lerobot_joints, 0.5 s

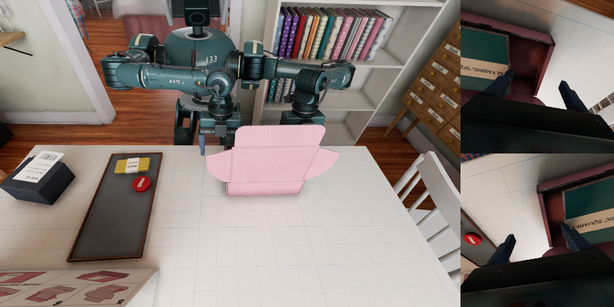R joints 107 -8 -89 72 95 -92 74, 445 128 115, 20 0 -98, -12 99 -3, 93. L joints 105 77 -85 116 92 -99 47, 411 363 115, 21 5 -98, -14 99 2, 93. Torso joints 267. Base. Camera 882 180 584, -68 -3 -74, -8 100 3
{"right_j1.pos": 107.3, "right_j2.pos": -8.4, "right_j3.pos": -88.7, "right_j4.pos": 72.2, "right_j5.pos": 95.3, "right_j6.pos": -92.4, "right_j7.pos": 73.9, "right_grip.pos": 84, "left_j1.pos": 105.5, "left_j2.pos": 76.5, "left_j3.pos": -84.8, "left_j4.pos": 115.5, "left_j5.pos": 92.2, "left_j6.pos": -98.9, "left_j7.pos": 46.5, "left_grip.pos": 84, "t1.pos": 266.7, "forward.pos": 0.0, "left.pos": 0.0, "turn_left.pos": 0.0}

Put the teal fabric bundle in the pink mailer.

{"right_j1.pos": 107.1, "right_j2.pos": -11.4, "right_j3.pos": -88.1, "right_j4.pos": 69.1, "right_j5.pos": 94.9, "right_j6.pos": -91.2, "right_j7.pos": 73.7, "right_grip.pos": 86, "left_j1.pos": 105.1, "left_j2.pos": 78.1, "left_j3.pos": -84.3, "left_j4.pos": 114.6, "left_j5.pos": 92.8, "left_j6.pos": -98.4, "left_j7.pos": 43.6, "left_grip.pos": 86, "t1.pos": 266.7, "forward.pos": 0.0, "left.pos": 0.0, "turn_left.pos": 0.0}
